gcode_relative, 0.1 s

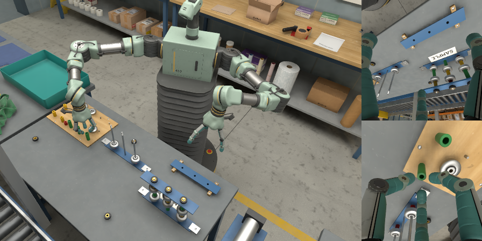R 478 -438 80, 0 0 -100, -92 39 0, 28, tips 0 -21 147, 19 11 146, -19 11 147. L 505 183 232, 13 -17 -98, 39 91 -11, 142, tips 0 82 147, 71 -41 147, -71 -41 147. Base. Camera 1323 220 1136, -70 -13 -70, -24 97 5

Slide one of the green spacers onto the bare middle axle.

T1 G91 G1 X0.5 Y-0.8 Z-8.5 A0.0 B0.0 C0.0 S18.6
T1 M100 (thumb) 0.0 1.7 0.1
T1 M100 (index) -1.1 -1.0 -0.7
